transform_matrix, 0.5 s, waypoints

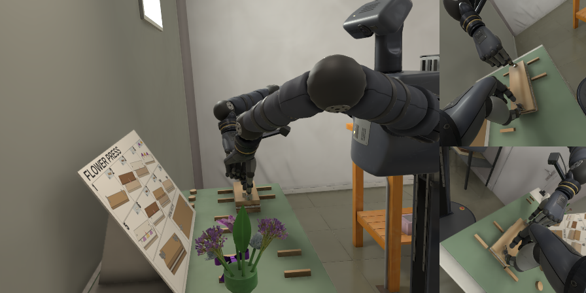R 477 -93 84, -1 0 -100, -30 95 0, 7, tips 15 31 125, 15 63 125, 6 44 74, -10 40 66, -22 39 60. L 469 63 83, 0 1 -100, -31 95 1, 7, tips 15 -31 125, 15 -63 126, 7 -43 74, -10 -40 66, -21 -39 60. Base. Camera 486 1042 423, 5 -98 -21, -100 -3 -8
right matrix: -0.953 -0.304 -0.006 0.477 -0.304 0.953 -0.001 -0.093 0.006 0.001 -1.000 0.084; gripper: 0.007; thumb: 0.015 0.031 0.125; index: 0.015 0.063 0.125; middle: 0.006 0.044 0.074; ring: -0.010 0.040 0.066; little: -0.022 0.039 0.060
left matrix: -0.949 -0.315 0.000 0.469 -0.315 0.949 0.006 0.063 -0.002 0.006 -1.000 0.083; gripper: 0.007; thumb: 0.015 -0.031 0.125; index: 0.015 -0.063 0.126; middle: 0.007 -0.043 0.074; ring: -0.010 -0.040 0.066; little: -0.021 -0.039 0.060
base: 0.000 0.000 0.000

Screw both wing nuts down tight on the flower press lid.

right matrix: -0.633 -0.774 0.000 0.478 -0.774 0.633 0.000 -0.094 0.000 0.000 -1.000 0.083; thumb: 0.015 0.031 0.124; index: 0.015 0.062 0.125; middle: 0.006 0.044 0.075; little: -0.021 0.039 0.060
left matrix: -0.621 -0.784 -0.003 0.468 -0.784 0.621 0.007 0.062 -0.004 0.007 -1.000 0.084
